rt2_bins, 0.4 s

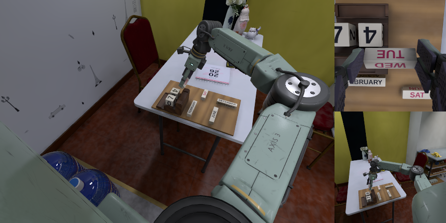R 783 309 860, -4 30 -95, 99 16 0, 69. Base. Head 33 49. Camera 221 42 1325, 55 36 -75, 55 -84 0

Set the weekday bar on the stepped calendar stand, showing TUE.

0 91 118 125 38 113 130 129 128 128 128 128 128
